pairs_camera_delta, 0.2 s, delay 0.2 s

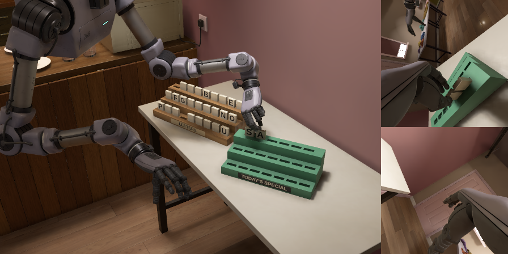R -52 190 1141, 26 96 -8, 77 -25 -59, 96, tips 15 -12 123, 26 105 124, 5 106 125, -16 106 122, -40 102 103. L 251 -6 1551, 49 83 27, 47 -52 71, 16, tips 15 -31 125, 22 -63 126, 5 -62 125, -11 -40 65, -27 -38 59. Base. Camera 965, -4 -85 -52

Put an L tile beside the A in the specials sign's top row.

R: position x=+0 y=+0 z=+0 thumb thumb_x=+0 thumb_y=+0 thumb_z=+0 | L: position x=-42 y=-56 z=+32 rotation rx=-8.5 ry=-31.3 rz=-5.8 grip=+1 thumb thumb_x=+0 thumb_y=+0 thumb_z=+0 index index_x=+0 index_y=+0 index_z=+0 middle middle_x=+0 middle_y=+0 middle_z=+0 ring ring_x=+0 ring_y=+0 ring_z=+0 little little_x=+0 little_y=+0 little_z=+0
